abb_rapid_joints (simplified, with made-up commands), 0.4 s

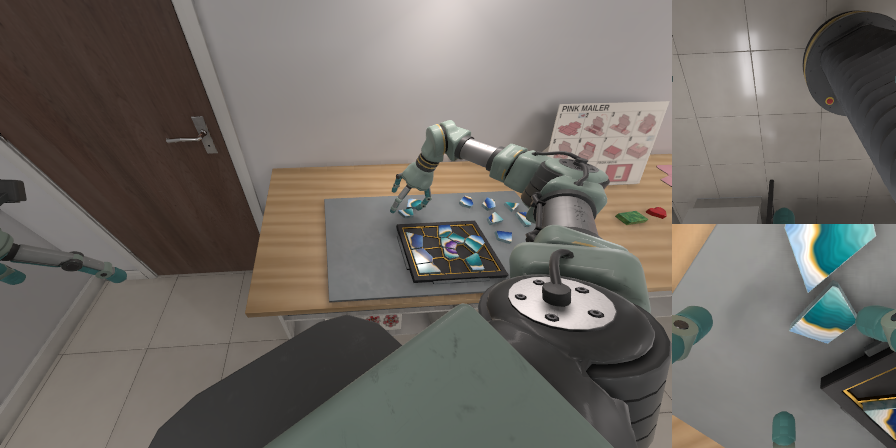R joints 57 72 -63 77 -115 88 -12, 480 -535 69, 15 16 -98, -97 22 -11, 100, tips 0 -58 147, 50 29 147, -50 29 147. L joints 106 49 -81 120 -116 129 -62, 395 220 316, 0 0 -100, 0 -100 0, 142, tips 0 82 147, 71 -41 147, -71 -41 147. Torso joints 428. Base. Head -31 48. Camera 93 -42 612, 57 -34 -75, -51 -86 0
T_ROB_R: MoveAbsJ [56.9,72.0,-62.9,76.7,-115.1,88.0,-12.4], v10, fine, tool0;
T_ROB_R: g_MoveTo 99.6;
T_ROB_R: Set_thumb [0.0,-57.8,146.5];
T_ROB_R: Set_index [50.3,29.1,146.8];
T_ROB_R: Set_middle [-49.9,28.7,146.8];
T_ROB_L: MoveAbsJ [106.4,48.9,-80.8,120.0,-115.7,128.9,-61.8], v10, fine, tool0;
T_ROB_L: g_MoveTo 142.1;
T_ROB_L: Set_thumb [0.0,82.0,146.6];
T_ROB_L: Set_index [71.1,-41.1,146.5];
T_ROB_L: Set_middle [-71.1,-41.0,146.5];
Set_torso [428.4];
Set_base [0.0,0.0,0.0];
Set_head [-30.9,48.1];

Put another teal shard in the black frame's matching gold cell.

T_ROB_R: MoveAbsJ [59.9,69.9,-67.6,76.3,-124.9,95.0,-6.0], v50, fine, tool0;
T_ROB_R: g_MoveTo 65.7;
T_ROB_R: Set_thumb [0.0,-41.2,143.1];
T_ROB_R: Set_index [33.6,19.2,140.3];
T_ROB_R: Set_middle [-33.3,18.9,139.3];
Set_head [-30.7,48.0];
